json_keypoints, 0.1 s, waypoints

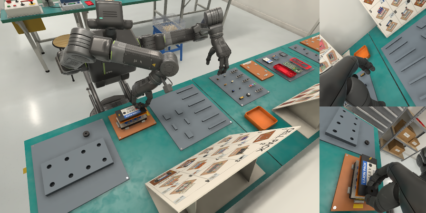R 506 -9 80, 0 0 -100, -38 -93 0, 17, tips 15 30 124, 24 61 124, 7 64 124, -10 43 56, -22 42 51. L 504 389 147, 0 -1 -100, -100 -1 0, 74, tips 15 -2 124, 24 -91 126, 7 -91 125, -10 -40 66, -21 -39 59. Base. Camera 960 -217 639, -55 37 -75, 50 86 5
{"right": {"points": [506.4, -9.2, 199.9, 513.4, 7.7, 79.8, 499.5, -26.5, 79.9], "thumb": [15.3, 30.5, 124.0], "index": [23.7, 61.1, 124.1], "middle": [6.6, 63.6, 124.5], "ring": [-10.3, 43.0, 56.1], "little": [-22.1, 41.8, 50.7]}, "left": {"points": [503.5, 389.4, 267.1, 456.7, 388.4, 147.1, 550.3, 388.9, 147.1], "thumb": [14.8, -2.2, 124.2], "index": [23.8, -90.7, 125.5], "middle": [6.5, -90.9, 125.2], "ring": [-9.9, -40.1, 65.9], "little": [-21.5, -38.7, 59.5]}, "base": [0.0, 0.0, 0.000]}

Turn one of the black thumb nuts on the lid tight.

{"right": {"points": [506.2, -9.5, 199.8, 510.6, 0.5, 79.8, 501.6, -20.1, 79.9], "thumb": [24.9, 52.5, 116.5], "index": [22.0, 54.2, 122.4], "middle": [5.8, 50.7, 118.8], "ring": [-10.6, 42.5, 55.9], "little": [-21.7, 41.8, 50.6]}, "left": {"points": [503.5, 388.7, 267.3, 456.8, 387.9, 147.3, 550.2, 388.4, 147.3], "thumb": [14.9, -2.3, 124.2], "index": [23.8, -90.9, 125.5], "middle": [6.4, -90.4, 125.2], "little": [-21.2, -38.6, 59.5]}, "base": [0.1, -0.1, 0.000]}
